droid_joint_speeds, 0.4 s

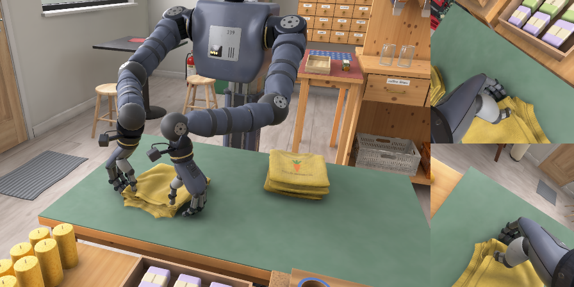R joints 63 2 -67 48 45 -96 131, 627 -48 23, 0 38 -92, 0 -92 -38, 31, tips 15 24 124, 21 70 125, 4 70 125, -13 71 122, -28 73 109. L joints 56 11 -53 58 34 -101 122, 627 130 24, 0 -38 -92, -1 -92 38, 32, tips 15 -24 125, 21 -70 126, 4 -70 125, -13 -71 122, -28 -72 109. Torso joints 695. Base. Camera 1295 556 583, -81 -40 -43, -45 89 3

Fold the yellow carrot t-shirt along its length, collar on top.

[0.00, 0.12, 0.06, 0.19, 0.04, -0.07, 0.01, 0.59, 0.000, -0.009, 0.000, 0.000, 0.006, 0.000, 0.000, 0.005, 0.000, 0.000, 0.006, 0.000, 0.001, 0.005, 0.000, 0.00, 0.07, 0.06, 0.10, 0.05, -0.05, -0.03, 0.58, 0.000, 0.007, 0.000, 0.000, -0.007, 0.000, 0.000, -0.007, 0.000, 0.000, -0.009, 0.000, 0.000, -0.011, 0.000, 0.000, 0.000, 0.000, 0.000]
